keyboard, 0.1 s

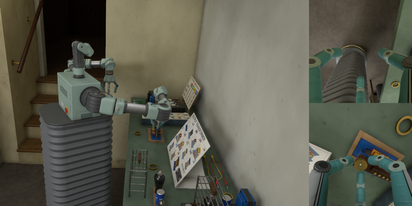R 84 810 1657, 0 100 0, -3 0 100, 35, tips 0 -25 147, 22 13 147, -22 13 147. L -308 730 2038, 1 100 1, 84 -1 54, 81, tips 0 48 146, 42 -25 146, -42 -24 147. Base. Camera 1779, 3 36 93, 100 -8 0

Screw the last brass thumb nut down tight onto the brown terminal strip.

R> q11 L> x1
